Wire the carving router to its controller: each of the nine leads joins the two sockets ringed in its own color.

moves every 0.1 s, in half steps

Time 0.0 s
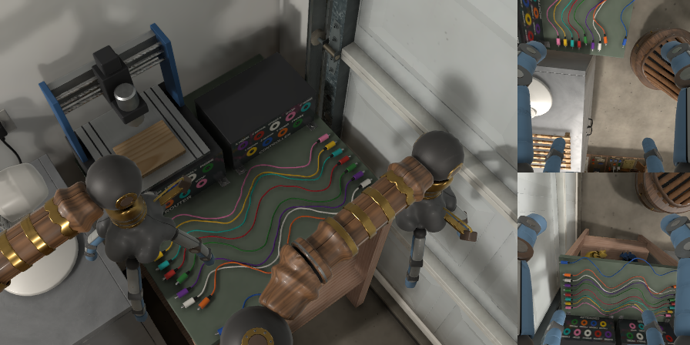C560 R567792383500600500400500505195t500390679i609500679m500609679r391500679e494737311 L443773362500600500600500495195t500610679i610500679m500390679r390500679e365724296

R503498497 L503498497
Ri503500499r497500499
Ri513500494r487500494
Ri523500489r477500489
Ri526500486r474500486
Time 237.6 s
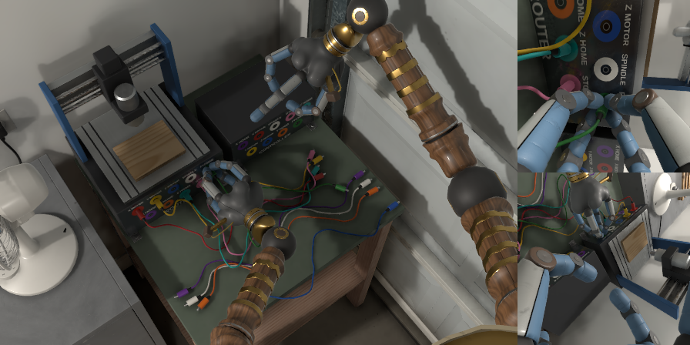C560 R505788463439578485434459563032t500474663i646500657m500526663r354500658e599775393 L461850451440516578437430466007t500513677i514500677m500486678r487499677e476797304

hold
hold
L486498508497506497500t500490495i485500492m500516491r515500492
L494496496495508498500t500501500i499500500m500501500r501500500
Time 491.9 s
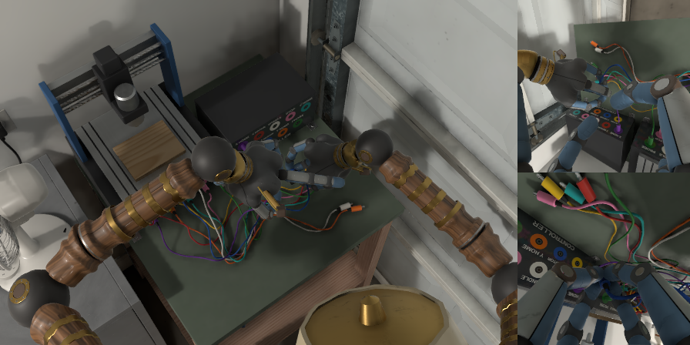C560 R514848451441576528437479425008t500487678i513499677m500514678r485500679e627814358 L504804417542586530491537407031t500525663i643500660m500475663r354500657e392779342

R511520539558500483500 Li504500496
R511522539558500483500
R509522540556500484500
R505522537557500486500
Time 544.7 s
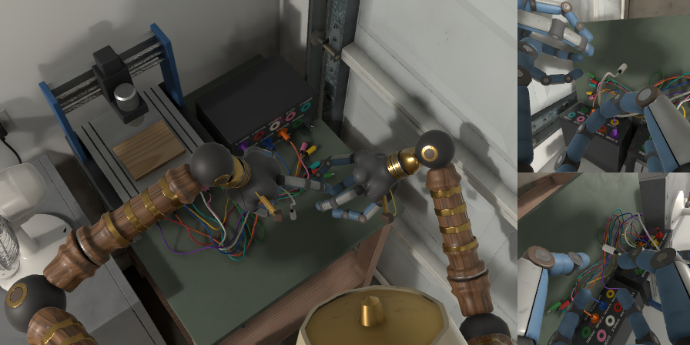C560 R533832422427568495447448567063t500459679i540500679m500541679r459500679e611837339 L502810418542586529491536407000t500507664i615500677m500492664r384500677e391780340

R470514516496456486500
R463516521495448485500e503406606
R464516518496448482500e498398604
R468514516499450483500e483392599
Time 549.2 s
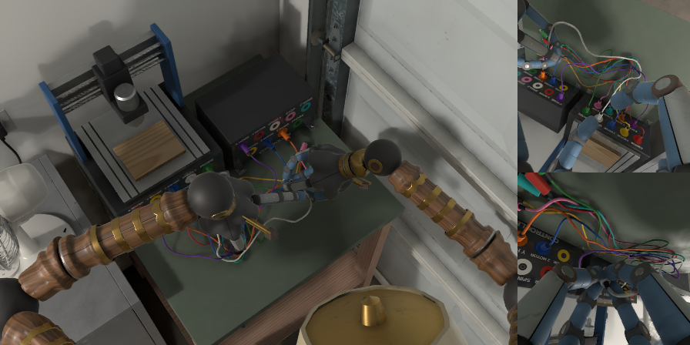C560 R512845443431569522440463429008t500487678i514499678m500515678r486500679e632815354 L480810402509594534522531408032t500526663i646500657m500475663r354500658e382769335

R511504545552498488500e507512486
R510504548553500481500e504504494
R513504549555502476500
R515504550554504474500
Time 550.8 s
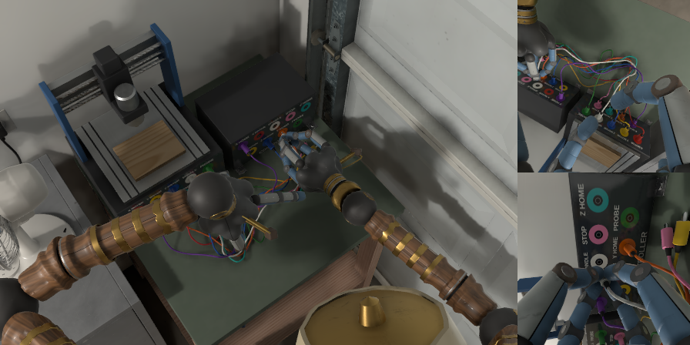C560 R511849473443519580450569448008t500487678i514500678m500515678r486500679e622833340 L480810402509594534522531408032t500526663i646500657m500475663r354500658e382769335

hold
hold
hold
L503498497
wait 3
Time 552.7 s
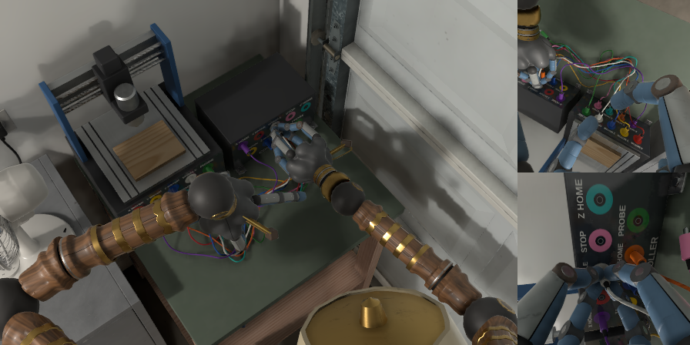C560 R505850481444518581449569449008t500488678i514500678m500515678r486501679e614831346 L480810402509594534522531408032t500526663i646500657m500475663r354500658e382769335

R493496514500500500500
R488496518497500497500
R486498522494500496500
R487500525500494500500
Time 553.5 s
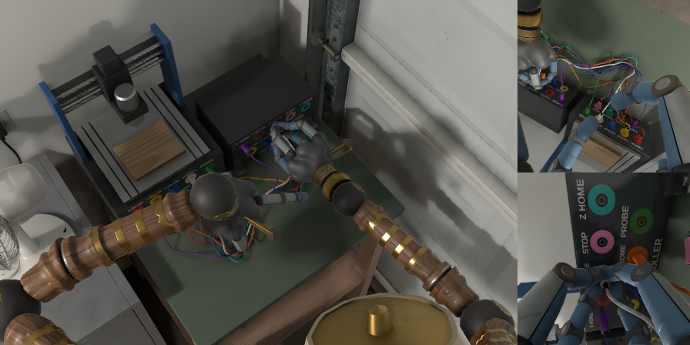C560 R505850482443514581447569451007t500488678i513499677m500514677r486501678e611832345 L481810401509594534522531408032t500526663i646500657m500475663r354500658e383769335

R478500520494516496500
R482500523496504495500 L496502502
R485502526499492498500
hold
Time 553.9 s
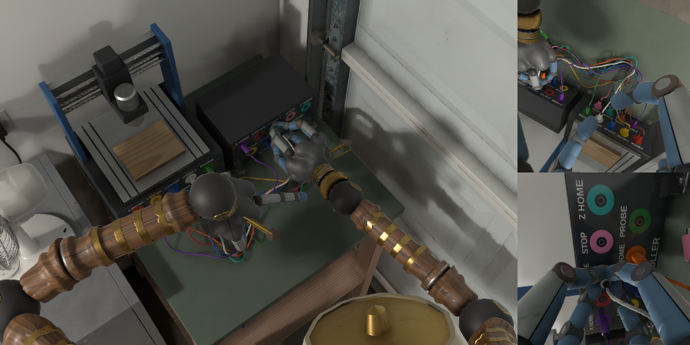C560 R505849482444518581448569449007t500488677i514500677m501515677r487501678e611832346 L480810402509594534522531408032t500526663i646500657m500475663r354500658e383769335

hold
hold
R493500510
R501498497
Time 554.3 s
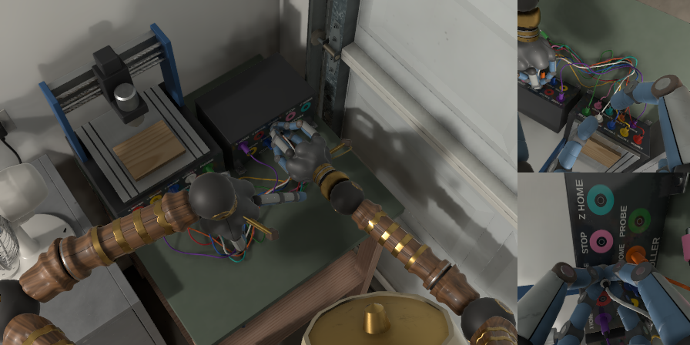C560 R505849482444518581448569449008t500488678i514499677m501515677r487501678e612832346 L480810402509594534522531408032t500526663i646500657m500475663r354500658e382769335

R501498497
hold
R497498499
R497498499
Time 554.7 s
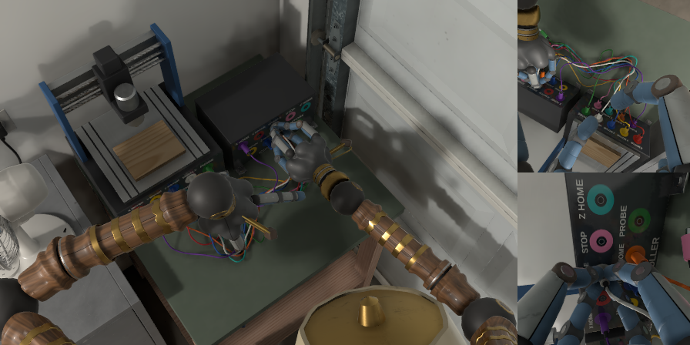C560 R505849481444518581449569449008t500487678i514499677m500515677r487501678e613832345 L479810402509594534522531408032t500526663i646500657m500475663r354500658e382769335

R498498501
R494498507
R490500511t500516490i477501485m500478486r524499484
Rt500505497i492500496m500492496r508500496
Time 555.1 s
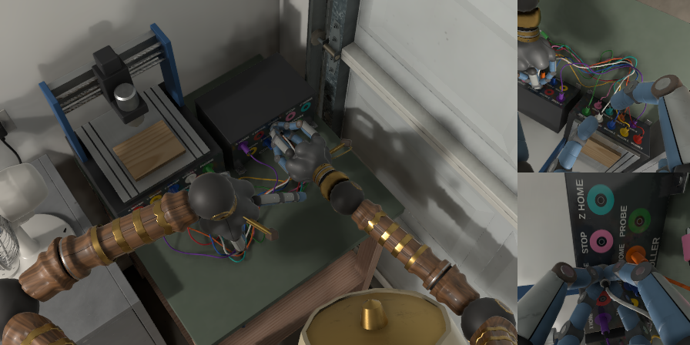C560 R505849481444518581448569449008t500487678i514499677m501515677r486501678e612832346 L480810401509594534522531408032t500526663i646500657m500475663r354500658e382769335

R495500509t500499500i501500500m500501500r499500500
R500500504t500499500i501500500r499500500
R502498499t500498500i501500500m500501500r498500500
R503498497t500497500i502500500m500501500r498500500
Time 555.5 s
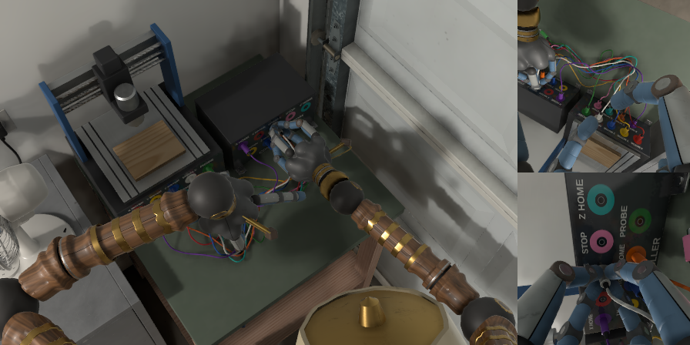C560 R505850482444518581449569449013t500485678i516499678m501517678r484501679e612832346 L480810402509594534522531408032t500526663i646500657m500475663r354500658e382769335

R504496494t500497500i503500500m500503500r497500500
R517488475t500497500r497500500e516506486
R531478456498500501500i501500500r497499500e535512469
R541466449495504502500t500498500m500500501e541514464
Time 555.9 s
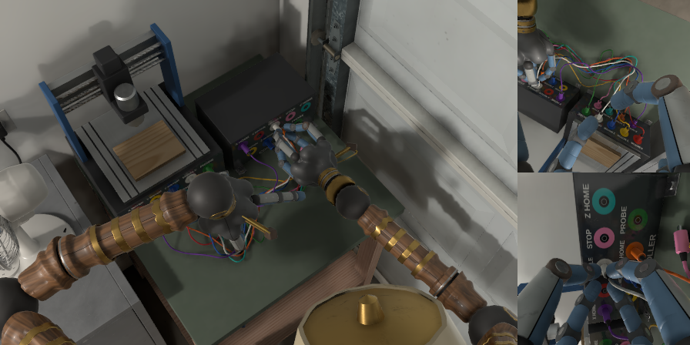C560 R509847476445519581448568449019t500481678i519499678m501520678r481501678e617834341 L480810402509594534522531408032t500526663i646500657m500475663r354500658e382769335

R543460448493506505500i501501500e539512465
R548458450492508506500i501501501m499500501
R557458451487512506500t500496501i504501501m499504500r496500500 L506502504498500501500t500497500m500503500
R568464450484514507500t500491500i510500500m500509500r491500500 L527516525495500502500t500495500m500505500
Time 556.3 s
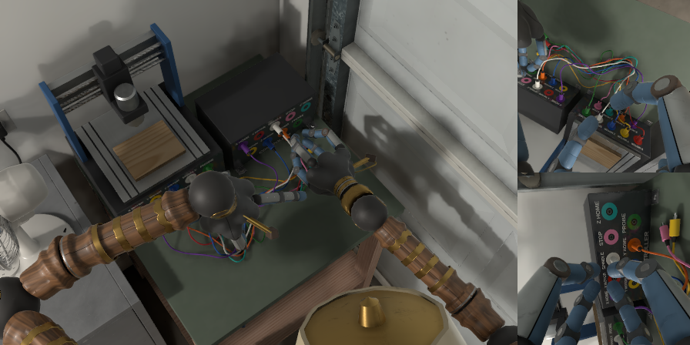C560 R521838465451523584441562448024t500478679i521500679m500521678r478500678e625837332 L481811403509594533522530407029t500524663i646500657m500476663r354500658e383769335

R579474450483514510500t500486500i514500500m500514500r486500500 L550532550490500502500
R587484451483516510500t500484500i517500500m500517500r483500500 L565540563490500502500t500495500m500505500
R592488451482518508500t500488501i513500501m500514501r487500501 L565540563491500504500t500496500m500505500e572500569
R591486449482518508500 L562538562491500504500t500499500i500500501m500502499e575498565
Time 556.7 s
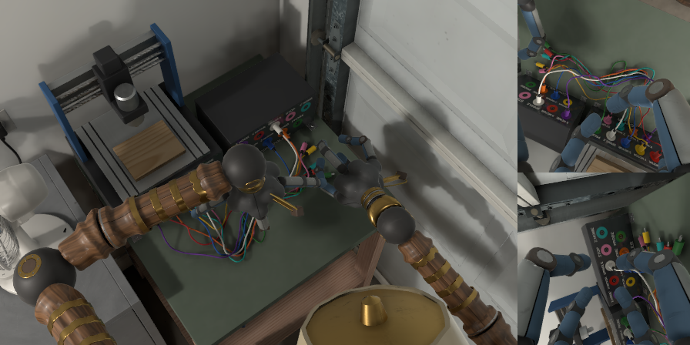C560 R540835454459531586431551449059t500461679i538500679m500539679r461500679e632841318 L494820416506597524521522405017t500518663i646500657m500482663r354500658e396770349

R590486447483516510500 L560538561490498502500t500497498i497500503m500505497r503500503e577502560
R589488450481516511500m500501500e520512445 L560538561490498502500t500499500i500500501m500502499r500501500e581504556
R590490452480518509500i501500500e518508451 L561538563492500501500t500497498i496500503m500505497r503500503e585504554
R592490451480518509500e519502454 L563538564492500501500t500495497i493500505m500508495r506500505
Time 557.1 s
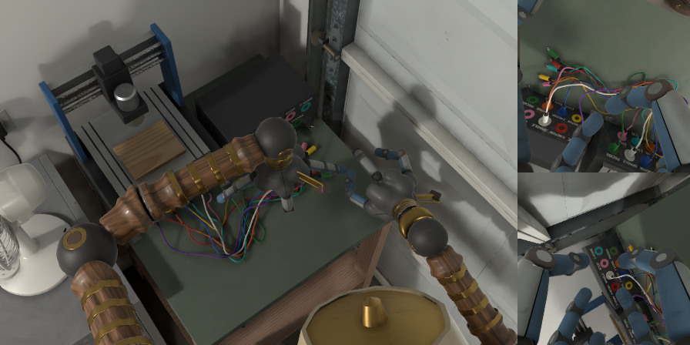C560 R559832444468540586421538453062t500460679i540500679m500541679r460500679e636844305 L507829430505599515522514403010t500516661i642500661m500486660r356500659e414770362

R591490449480516509500e522500455 L561540563493500503500t500500501i501500499m500498502r499500499
R591488449482516508500 L560540561493500503500i503500497
R584490452482516508500 L557540560492500501500
R552492470 L554540557492500501500i505500496r498500498
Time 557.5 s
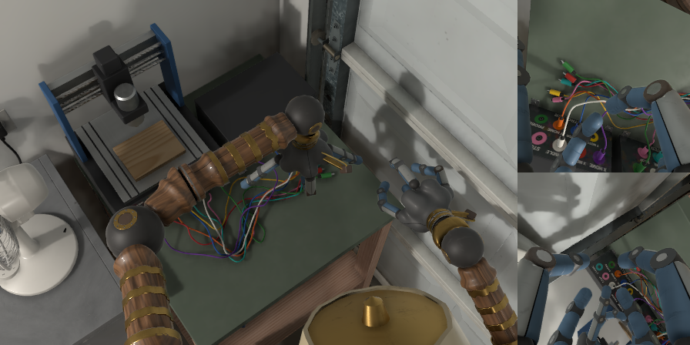C560 R578830434474548584413527458062t500460679i541500679m500541679r460500679e640844294 L520838443502600507521506403013t500516662i638500665m500484662r355500658e435771371

R517496488496504500500 L553542555495498502500i504500496
R501500497497502499500 L549546553496498502500
L546546550496500502500i505500496
L542544545498500501500i510500492
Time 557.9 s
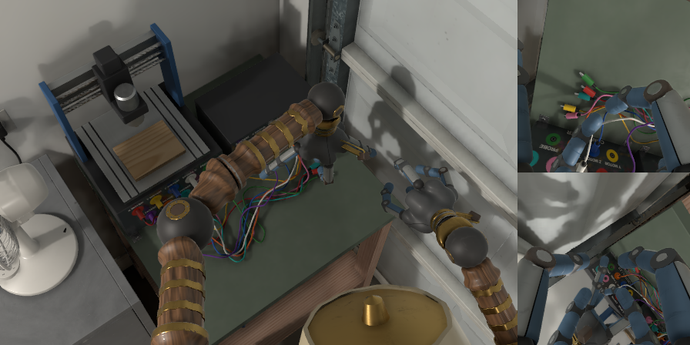C560 R579831433475550583413527458062t500460679i541500679m500541679r460500679e641844293 L531849455500600501522501402014t500517663i640500663m500483663r354500658e458772375

L540540541498500501500i509500492
L525528528i504500496
L511510510
hold
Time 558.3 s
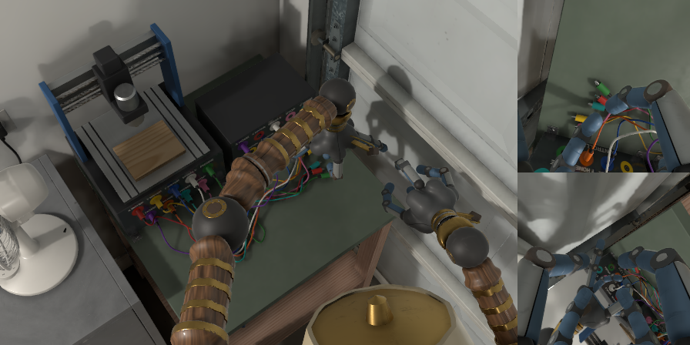C560 R579831433475550583413527458062t500460679i541500679m500541679r460500679e641844293 L536854460500600500522500402014t500517663i646500657m500483663r354500658e474772376

hold
hold
hold
hold
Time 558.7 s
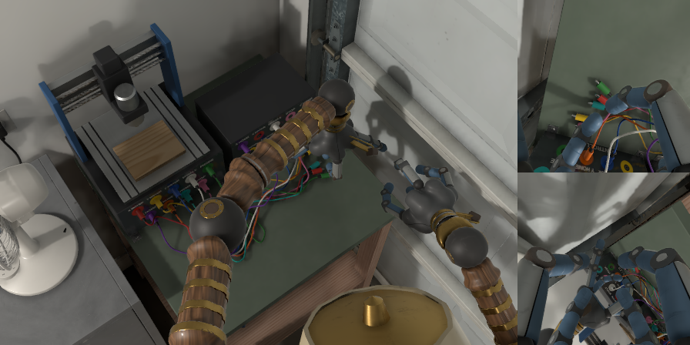C560 R579831433475550583413527458062t500460679i541500679m500541679r460500679e641844293 L536854460500600500522500402014t500517663i646500657m500483663r354500658e474772376

hold
L497496497
hold
hold
L497502497t500501500m500499500
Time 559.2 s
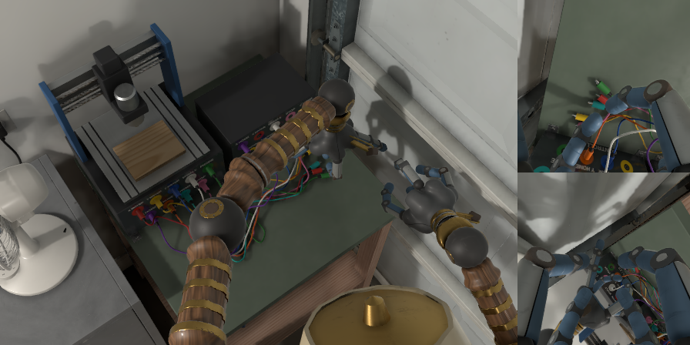C560 R579831433475550583413527458062t500460679i541500679m500541679r460500679e641844293 L536854460500600500522500402014t500517663i646500657m500483663r354500658e473772376

L497524497t500506500m500494500e519504498
L494546496
L495554498500500500500
L495554498
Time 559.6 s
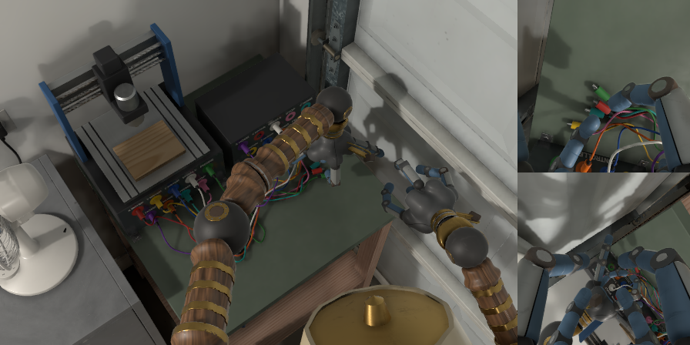C560 R579831433475550583413527458062t500460679i541500679m500541679r460500679e641844293 L535863460500600500522500402025t500522663i646500657m500478663r354500658e476775375

L497546497500500500500
L496540495
L498532496
L498526496
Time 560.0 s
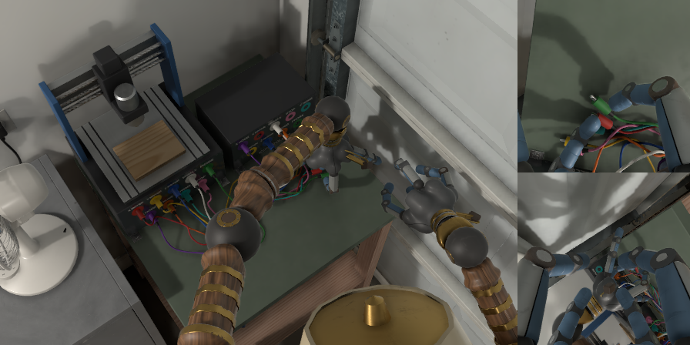C560 R579831433475550583413527458062t500460679i541500679m500541679r460500679e641844293 L535871460499600500522500402023t500523663i646500657m499480660r352500656e481779373

L498522495t500497500m501499503
L499518492t500495500m501499505
hold
Lt500495500m500496508
